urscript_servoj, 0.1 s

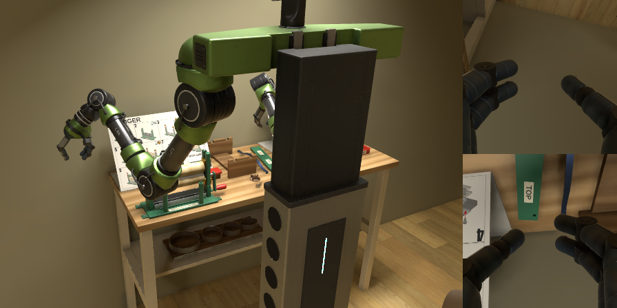R joints 6 34 90 -38 -98 -104, 700 -347 193, 33 0 -95, 0 100 0, 28, tips 0 -23 145, 12 22 146, -12 22 147. L joints 21 30 103 -42 -99 -116, 602 504 229, 30 16 -94, -16 98 11, 41, tips 0 29 146, 12 -29 147, -12 -29 147. Torso joints 611. Base. Camera -868 646 840, 81 -43 -40, -46 -89 1
servoj([0.1060, 0.5960, 1.5695, -0.6665, -1.7124, -1.8080]) # right
rq_move(199) # right
set_thumb([0.000, -0.023, 0.145]) # right
set_index([0.012, 0.022, 0.146]) # right
set_middle([-0.012, 0.022, 0.147]) # right
servoj([0.3635, 0.5215, 1.8046, -0.7266, -1.7319, -2.0177]) # left
rq_move(173) # left
set_thumb([0.000, 0.029, 0.146]) # left
set_index([0.012, -0.029, 0.147]) # left
set_middle([-0.012, -0.029, 0.147]) # left
set_torso([0.611])
set_base([0.000, 0.000, 0.0000])

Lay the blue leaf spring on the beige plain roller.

servoj([0.1093, 0.5960, 1.5680, -0.6632, -1.7104, -1.8087]) # right
rq_move(198) # right
set_index([0.012, 0.022, 0.147]) # right
set_middle([-0.012, 0.022, 0.146]) # right
servoj([0.3601, 0.5210, 1.8070, -0.7304, -1.7339, -2.0176]) # left
rq_move(172) # left
set_base([0.000, 0.028, 0.0000])
